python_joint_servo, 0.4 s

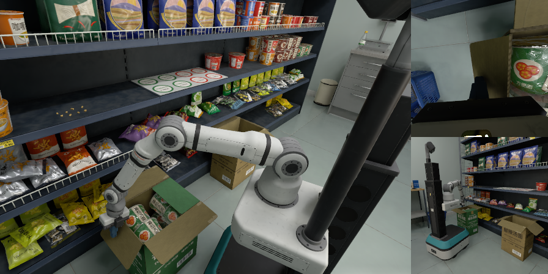R joints -23 76 73 21 25 23, 641 287 420, 5 19 -98, -30 -93 -19, 0. Torso joints 310. Base. Camera 70 710 1330, 33 -79 -52, -90 -43 8
arm.servo_j([-0.408, 1.332, 1.273, 0.358, 0.436, 0.403])
arm.gripper.move(0.000)
torso.move(0.310)
base.move(0.000, 0.000, 0.000)

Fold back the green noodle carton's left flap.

arm.servo_j([-0.431, 1.262, 1.284, 0.316, 0.487, 0.472])
